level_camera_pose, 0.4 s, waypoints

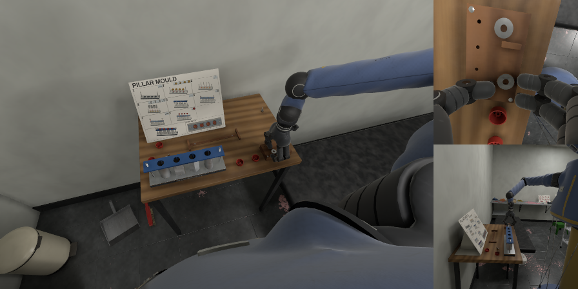R 260 742 501, 0 100 1, 34 1 -94, 27, tips 0 -26 159, 15 24 160, -15 24 160. Head -22 53. Camera 782, 0 81 59, 100 0 0
R565685375500600501534501406027t500500500i500500500m500500500 E500500

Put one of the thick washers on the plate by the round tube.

R565685375500600501533501406013t500507500i500492501m500491500
